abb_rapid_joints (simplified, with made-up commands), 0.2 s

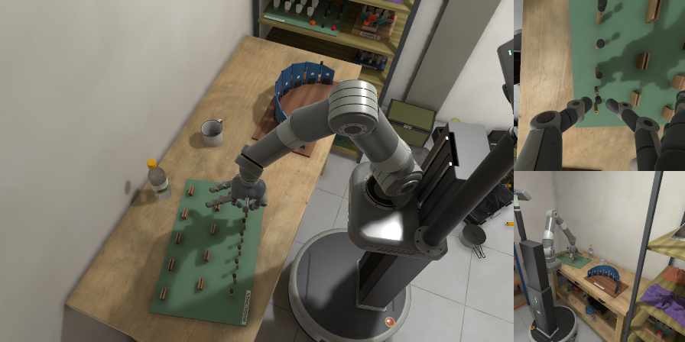R joints -29 27 -27 127 19 30 -27, 505 36 103, 9 0 -100, 100 1 9, 23, tips 0 -25 176, 30 125 156, 0 21 178, -30 125 157. Torso joints 860. Base. Camera 361 697 1338, 9 -55 -83, -99 -15 0
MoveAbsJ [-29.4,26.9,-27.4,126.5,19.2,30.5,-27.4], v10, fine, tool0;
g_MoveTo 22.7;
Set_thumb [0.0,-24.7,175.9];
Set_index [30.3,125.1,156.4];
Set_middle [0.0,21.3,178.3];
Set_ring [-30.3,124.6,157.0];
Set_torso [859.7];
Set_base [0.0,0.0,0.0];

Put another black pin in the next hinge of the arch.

MoveAbsJ [-27.7,28.3,-25.6,126.8,21.4,28.3,-28.3], v80, fine, tool0;
g_MoveTo 14.1;
Set_thumb [0.0,-20.1,175.8];
Set_index [30.3,124.7,157.1];
Set_middle [0.0,15.4,178.3];
Set_ring [-30.3,124.0,157.3];
